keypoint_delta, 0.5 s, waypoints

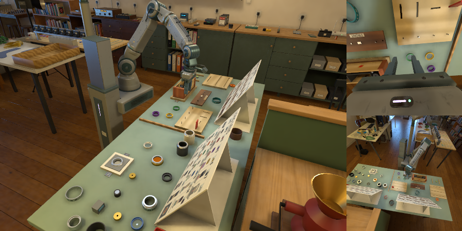R 93 550 1121, -3 100 1, -41 0 -91, 39. Base. Camera 680, 1 54 84, 100 -2 0

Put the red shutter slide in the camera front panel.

R531529302510501501506501493 B500500500
